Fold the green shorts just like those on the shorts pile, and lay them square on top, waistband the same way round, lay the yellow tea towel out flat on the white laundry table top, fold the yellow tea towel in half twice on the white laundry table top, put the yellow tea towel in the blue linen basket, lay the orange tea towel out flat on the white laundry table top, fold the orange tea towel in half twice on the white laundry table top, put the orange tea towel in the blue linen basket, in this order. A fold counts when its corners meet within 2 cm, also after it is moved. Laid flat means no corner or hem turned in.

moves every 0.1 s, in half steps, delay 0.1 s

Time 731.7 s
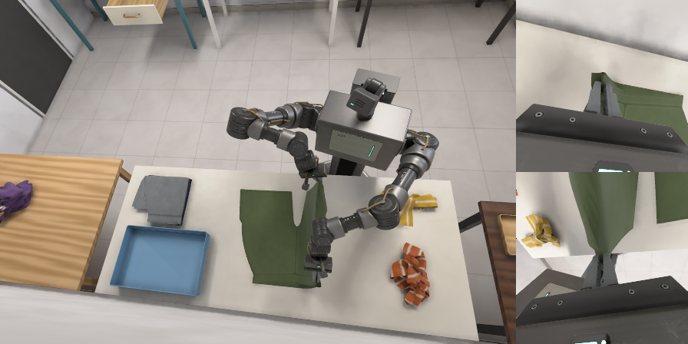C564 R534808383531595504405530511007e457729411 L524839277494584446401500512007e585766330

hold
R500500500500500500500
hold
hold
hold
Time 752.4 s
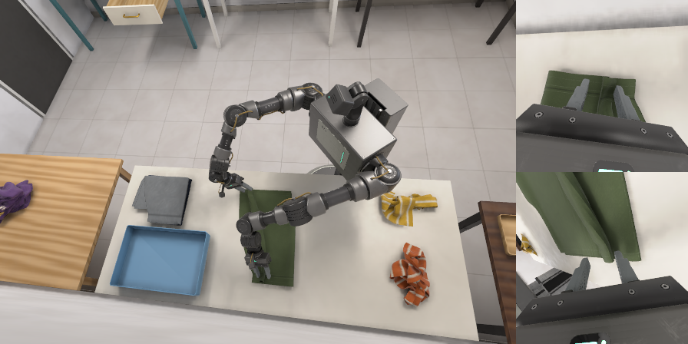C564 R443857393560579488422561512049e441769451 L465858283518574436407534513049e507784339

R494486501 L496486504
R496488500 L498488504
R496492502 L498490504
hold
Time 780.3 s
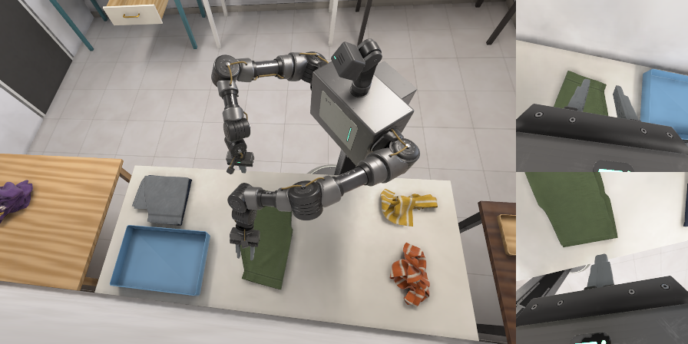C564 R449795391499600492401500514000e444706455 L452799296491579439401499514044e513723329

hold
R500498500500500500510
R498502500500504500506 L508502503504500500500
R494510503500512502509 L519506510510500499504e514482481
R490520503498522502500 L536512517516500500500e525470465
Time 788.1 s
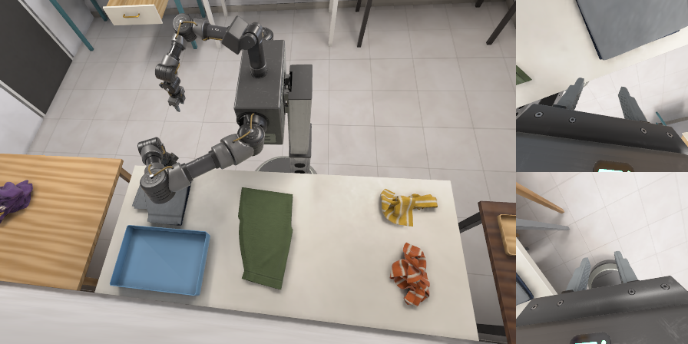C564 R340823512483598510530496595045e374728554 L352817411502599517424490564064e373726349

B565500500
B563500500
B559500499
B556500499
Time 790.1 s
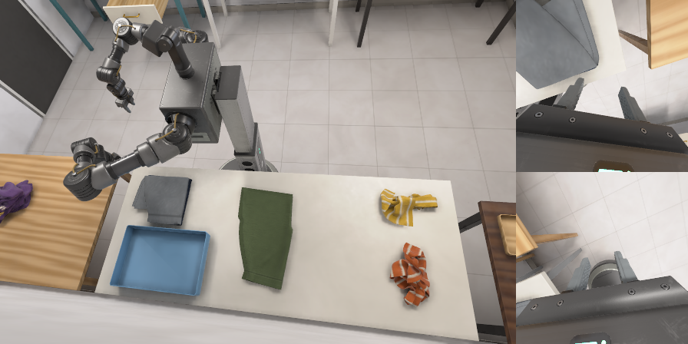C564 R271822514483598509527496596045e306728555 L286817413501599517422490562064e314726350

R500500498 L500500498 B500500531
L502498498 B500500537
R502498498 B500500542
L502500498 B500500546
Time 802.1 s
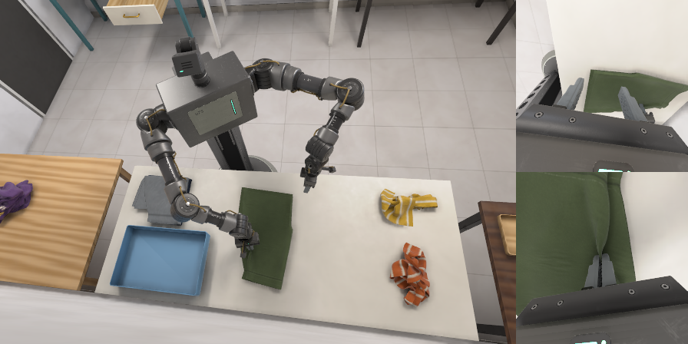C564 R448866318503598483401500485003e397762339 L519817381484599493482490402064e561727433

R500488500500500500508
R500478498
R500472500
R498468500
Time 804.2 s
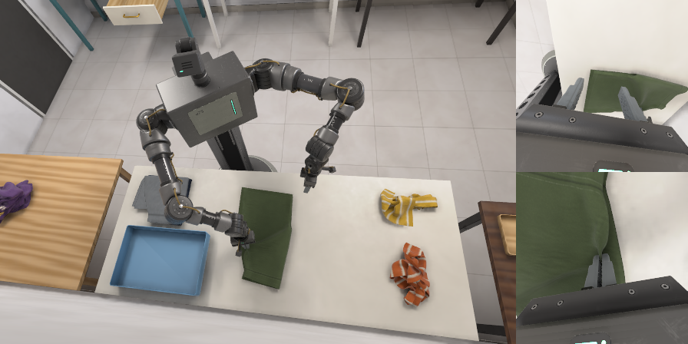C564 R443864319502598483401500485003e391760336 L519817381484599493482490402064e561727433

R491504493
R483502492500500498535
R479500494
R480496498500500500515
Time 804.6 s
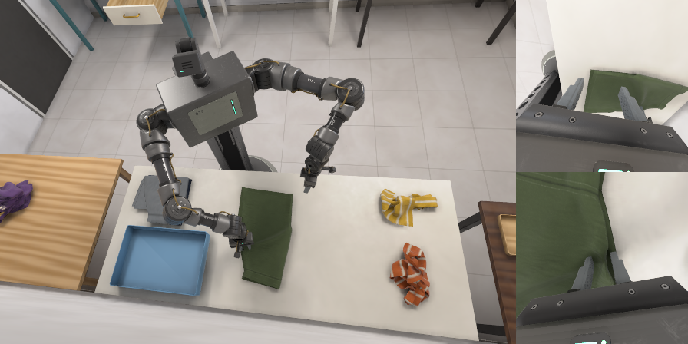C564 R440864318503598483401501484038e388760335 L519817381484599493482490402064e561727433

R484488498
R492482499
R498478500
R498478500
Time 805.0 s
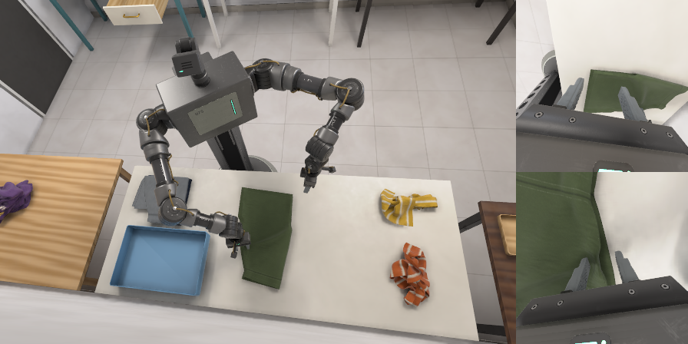C564 R438861317503598483401500484047e386758334 L519817381484599493482490402064e561727433

R498478500
R498480500500500500503
R500482500
R500486500
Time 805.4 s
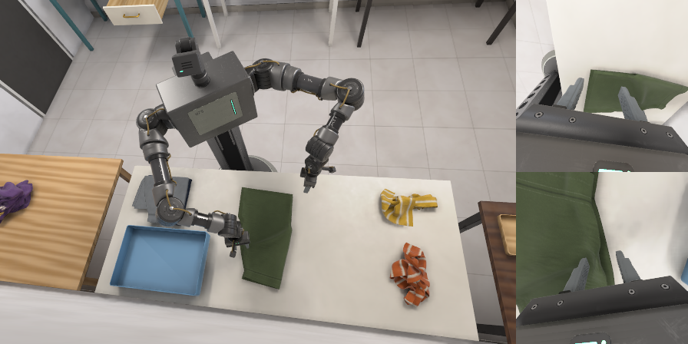C564 R438857317503598482401500484050e385755333 L519817381484599493482490402064e561727433

hold
hold
R500500500
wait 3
R499496506502508498500
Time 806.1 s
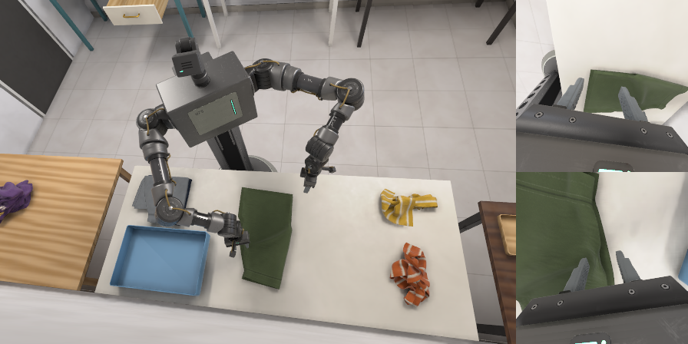C564 R438856317503598483401500484050e385754333 L519817381484599493482490402064e561727433

R497494512504516498500
R494490521506522495500
R491488527508530495503e485494495
R491486529507534493500
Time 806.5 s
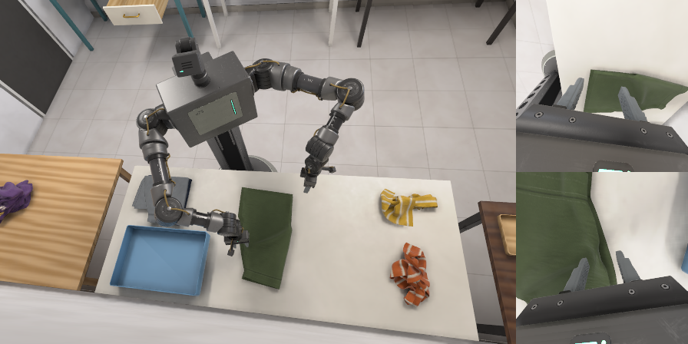C564 R437854320503599485400503497050e382754332 L520818381484599493482490402064e561727433

R493486529507532493500
R491486529508532495500
R491486527508534495500
R493486527508534495500
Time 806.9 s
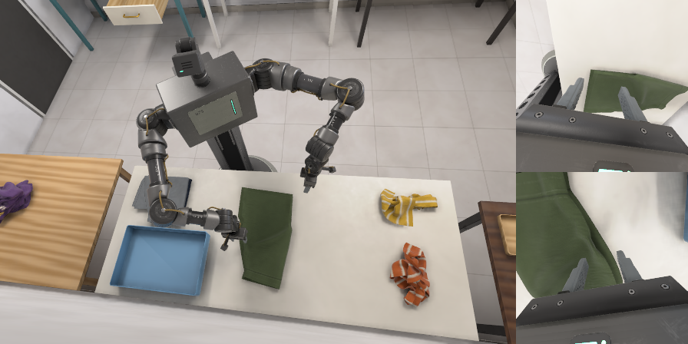C564 R435851327505599489403507521053e378754331 L519817381484599493482490402064e561727433

R493486529507534493503
R493486529507532493500
R493486529507532493503
R491486529508534495500
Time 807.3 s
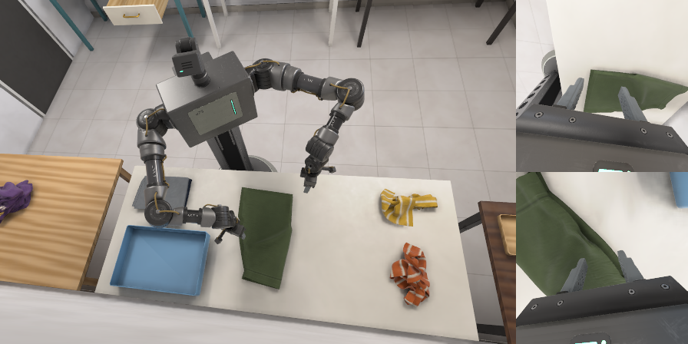C564 R434849332507599493411510545057e373755331 L519817381484599493482490402064e561727433

R491486531510534495500
R491486529509534493500
R493486529507532493503
R493486529508532495500
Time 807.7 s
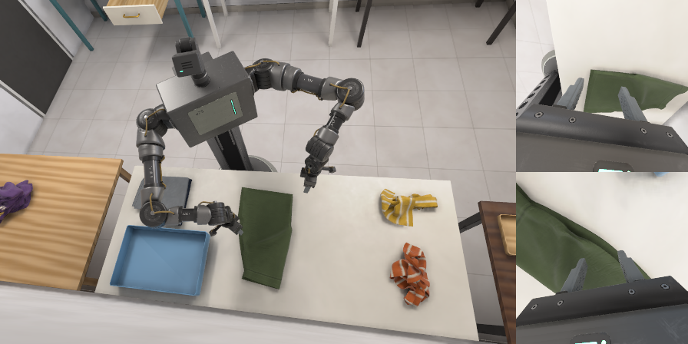C564 R432846339511599497426510566060e368756330 L520818381484598493482490402064e561727433

R493486527508532495500
R494490523506526495500
R496492517504520496500
R497496510
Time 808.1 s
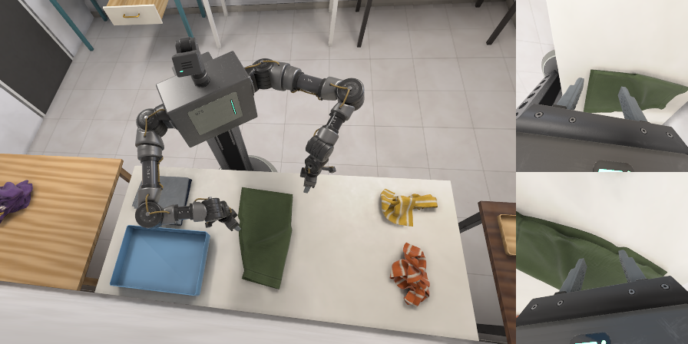C564 R431843343513599499440509579060e366757330 L519817381484599493482490402064e561727433

R498498504502504500500e500492498
hold
hold
R504500500502506500500 L497504486502500502500
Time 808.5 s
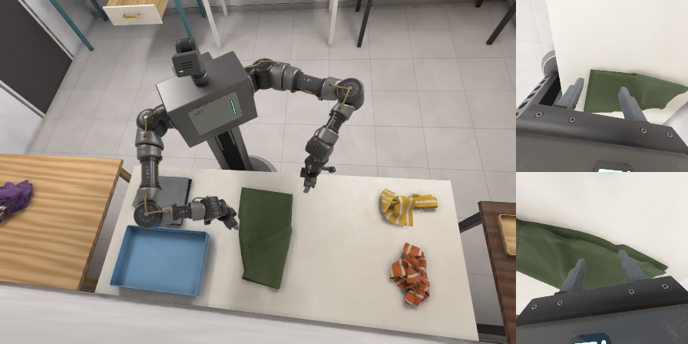C564 R430843345514599499444509582060e365756330 L519817381484599493482490402064e561727433

R508500501502516498500 L493512469503502506500
R512502501504526496500 L487522449505502510500
R516506500504532496500 L482530438505502512500
R518508502506536495500 L477534434507502511500
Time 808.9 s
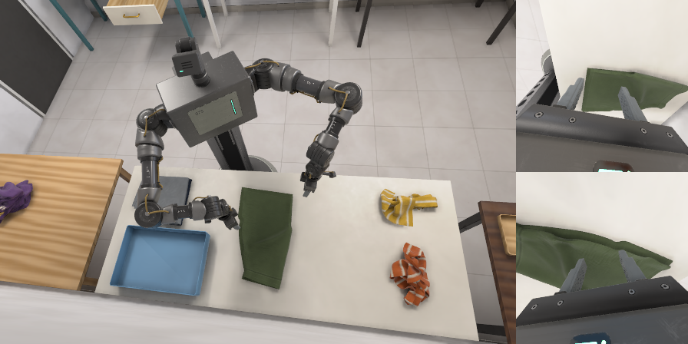C564 R432843345516599499456508589060e366758331 L518821373479598496482492402064e557730425

R518508502505536493500 L476536438507502511500
R516508502505536493500 L472540442505502512500
R515512505506536495500 L468542445505504512500
R517512504504536496500 L467546447505504512500
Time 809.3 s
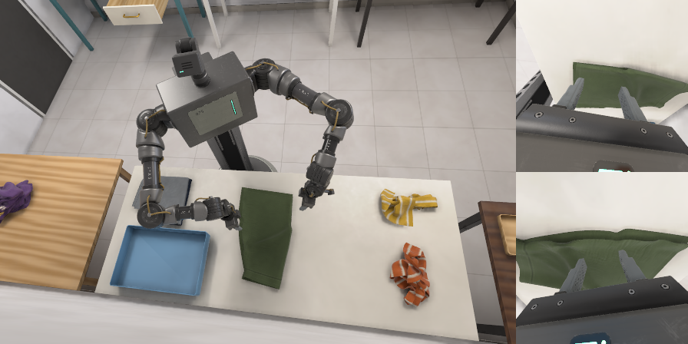C564 R436845345519598498481505598060e367762331 L512829360471596501480495402064e546738412

R517514504504536496503 L467550449505502512500
R517518504505536493500 L465552451507502511500
R515518505505534493500 L463552453507502509500
R513520505504530496500 L459554456505502508500
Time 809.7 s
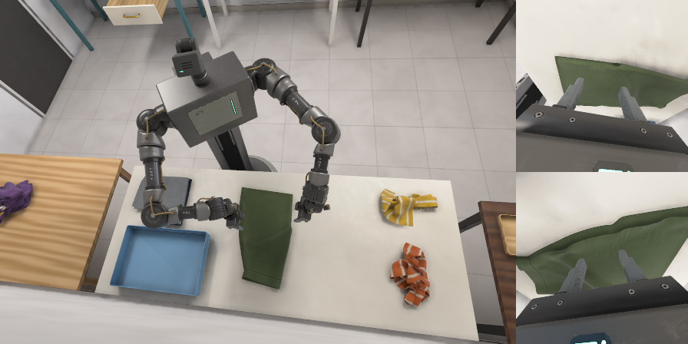C564 R440848346522597496508502600063e368767333 L505839349462592507478499402064e530748400

R515524505504524498500 L458558458503500508500
R515534507502512498500 L454562462
R513538505500504498500e511520509 L452566467
R509534505 L459554474
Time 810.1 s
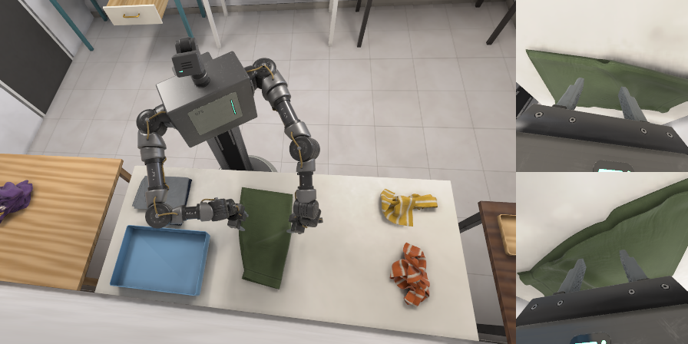C564 R443854347523597495522500598063e370771335 L495852341458590510478500403064e508761392

R506526503 L470538483
L485520491
R502504502
hold
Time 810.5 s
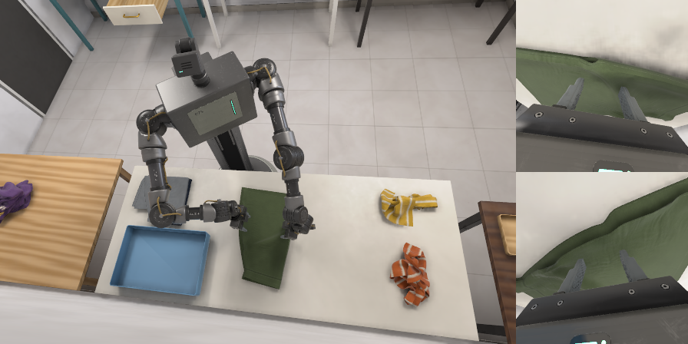C564 R444859348524597495522500598063e371773336 L489859338458590510478500402064e500767391

hold
R500512500 L502512500
R500526500 L502524502
R498532502 L500530504
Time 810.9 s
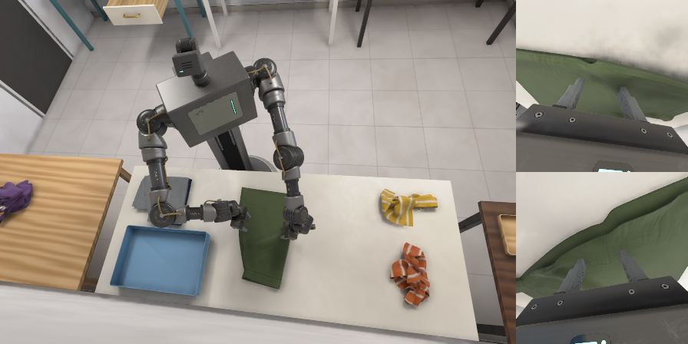C564 R444861348524597495522500598063e371775337 L490861338459591509478500402064e499769392

R500528502 L502526502
R500518502 L502518502500502500500
L500506500500502498497
R500500500500500500497
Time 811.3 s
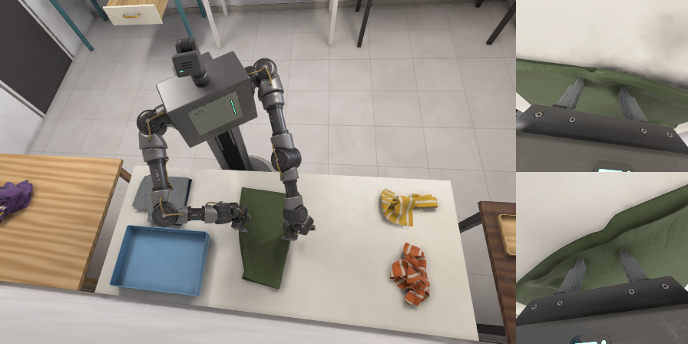C564 R444866348524597495522500598063e371777338 L490865339459591510477500403064e497773393

hold
hold
R500500500500500500496
R500498500500500500509
hold
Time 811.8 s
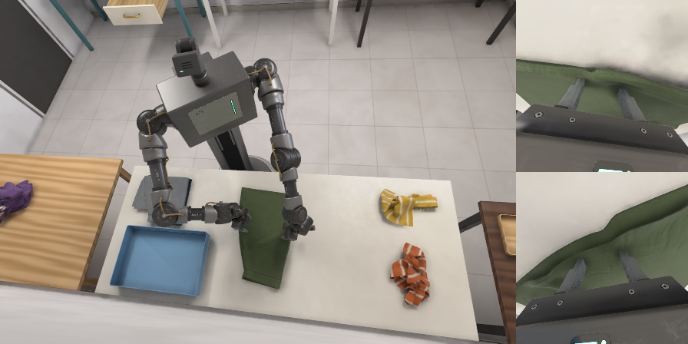C564 R444866348524597495522500598062e371777338 L490865339459591510477500403061e497773393

R500500500
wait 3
L500502502
R500504500 L498504502
R502506500 L498506502
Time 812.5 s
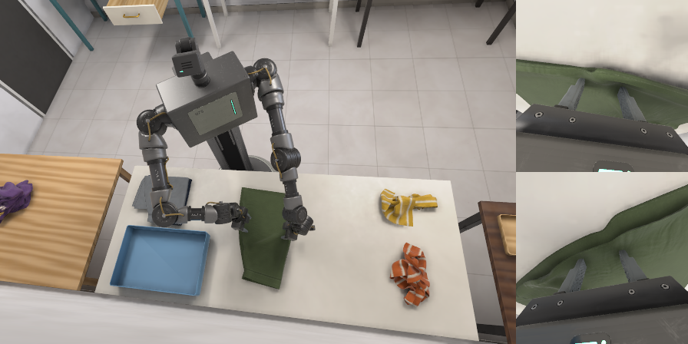C564 R444866348524597495522500598062e371778338 L490865339459591510477500403061e497773393

R502506500 L496508500
R502506500 L496508500
hold
hold
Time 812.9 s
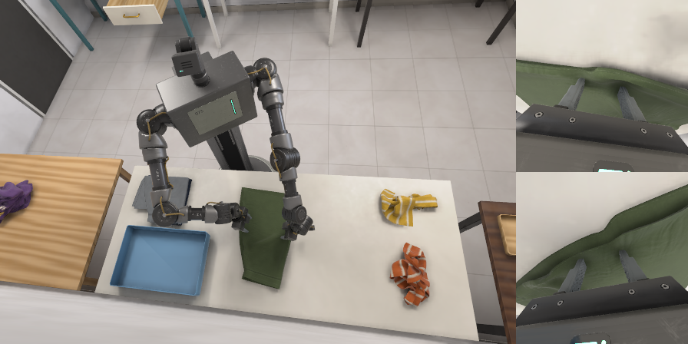C564 R444866348524597495522500598062e371778338 L490866339459591510477500403061e496774393

R500508500
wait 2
R502508500500500500495 L498508500500500502496
hold
R500506500 L500506502500500500500
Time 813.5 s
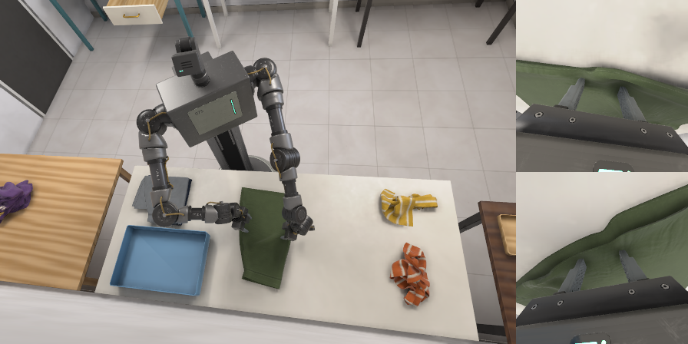C564 R444866348524597494522500598057e371778338 L489866339459591510477500403057e496774393

L500508502
R500508498500502502495 L500508500500500500495
hold
R500508500500500500495 L500508502500500500494
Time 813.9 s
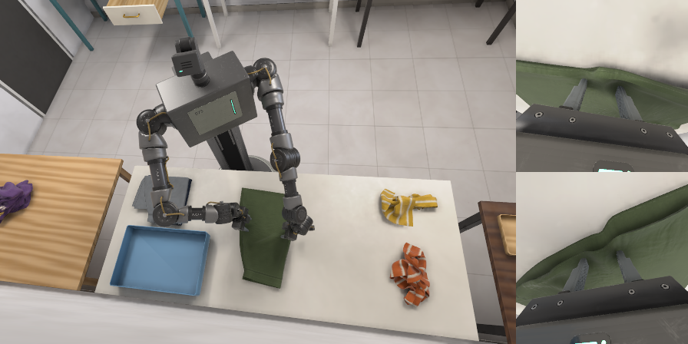C564 R444866348523597494523500597052e372778338 L489866339459591509477500403053e497774393

hold
R498508498502500500494 L500508500500500500495
hold
R498508500500500502495 L500508500500500500495
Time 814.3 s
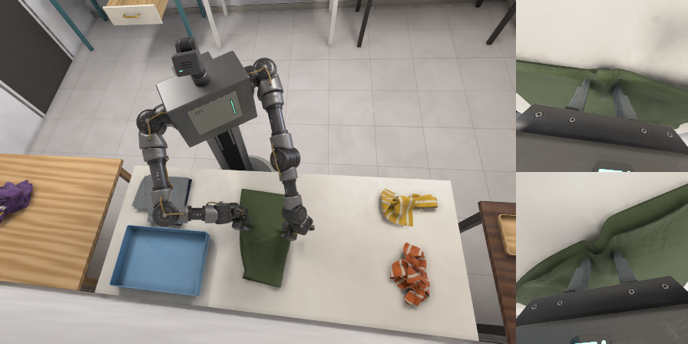C564 R444866348524597495522500597042e371778338 L489866339459591509477500403042e497774393

hold
R500508500500500500495 L500508500500500500495
hold
R498508498500500500495 L500508500500500500494
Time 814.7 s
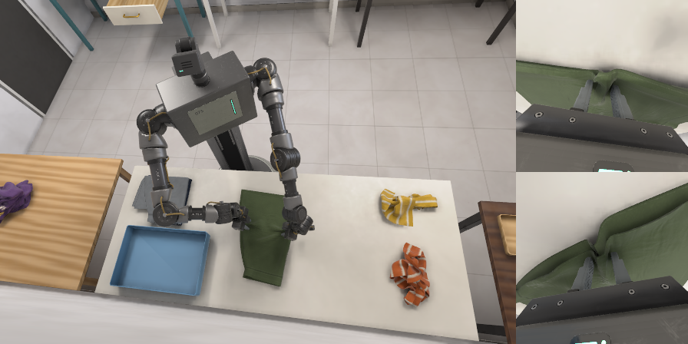C564 R444866348524597494522500597032e371778338 L489866339459591509477500403033e497774393

hold
R500508500500500502494 L500508500500500500495
hold
R498510500502500500495 L500508500500500500494
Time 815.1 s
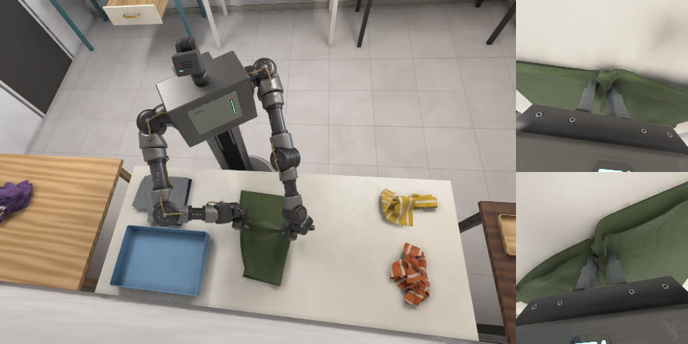C564 R444866348523597494522501598022e372778338 L489866339459591509477500403024e497774393

R498508500502500500500
R498508500500500502494 L498508500500500500494
R500510498500500502500
R498510500500500500493 L500508502502500500493
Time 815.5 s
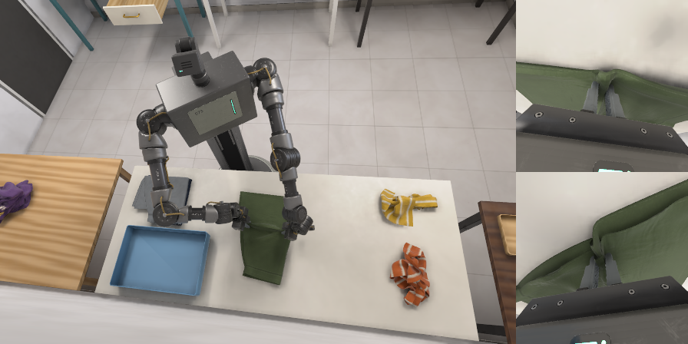C564 R444866348523597494522500598014e372778338 L489866339459591509477499403014e497774393

R498508500502500500493 L500508502502500500493
R498508500502500502495
R498510500502500502495
R498510500500500502495
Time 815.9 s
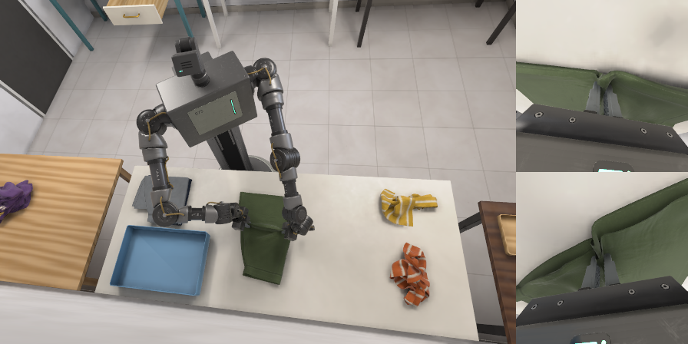C564 R444866348524597494522500598010e371778338 L489866339459591510477500403008e497774393

hold
R498508500
hold
R498508500
hold
hold
hold
R498510500
hold
R498508500
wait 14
R498510500
hold
R498508500
hold
hold
hold
hold
hold
hold
hold
hold
hold
hold
R498510500
hold
R498508500
hold
hold
hold
hold
hold
hold
hold
R498500500 L500498500
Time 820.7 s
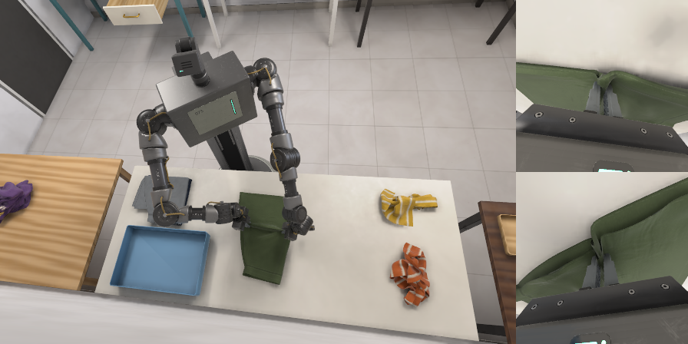C564 R444866348524597494522500598008e372778338 L489866339459591510477500403008e497774393

R498492500 L500490500
R498478498 L500476500
R500464500 L500464502
R500458500 L500456502
